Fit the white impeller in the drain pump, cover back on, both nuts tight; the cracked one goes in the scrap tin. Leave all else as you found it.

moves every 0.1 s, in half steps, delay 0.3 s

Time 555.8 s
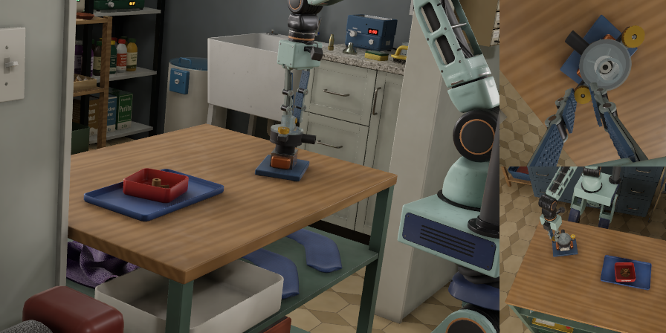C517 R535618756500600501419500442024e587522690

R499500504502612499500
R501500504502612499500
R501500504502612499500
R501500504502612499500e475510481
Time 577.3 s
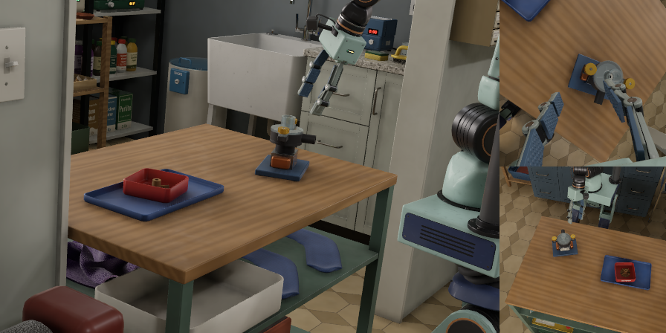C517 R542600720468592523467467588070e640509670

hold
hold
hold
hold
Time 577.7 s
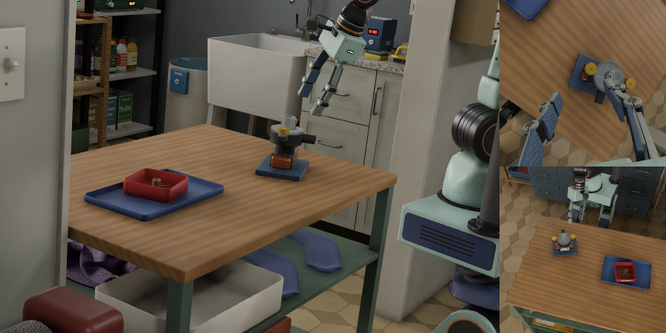C517 R542600720469592522467467588070e640509670

hold
hold
hold
hold
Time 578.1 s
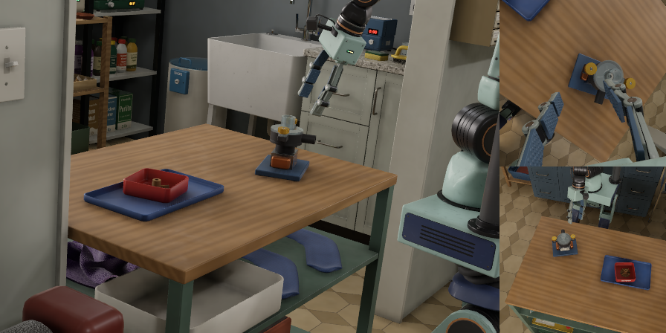C517 R542600720469592522467467588070e640509670

done
